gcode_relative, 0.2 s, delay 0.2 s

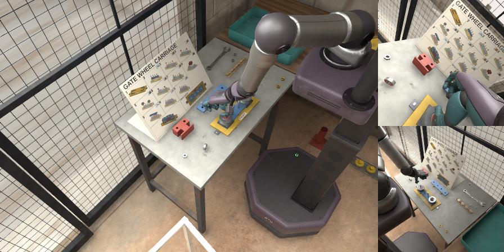R 385 264 888, 0 0 -100, 97 24 0, 26, tips 15 19 108, 16 76 108, 7 43 74, -10 40 65, -22 39 59. Base. Camera -75 898 1883, 42 -42 -81, -76 -65 -6

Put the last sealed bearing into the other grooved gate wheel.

G91 G1 X-7.2 Y40.1 Z-9.9 A-0.1 B0.0 C0.7 S29.1
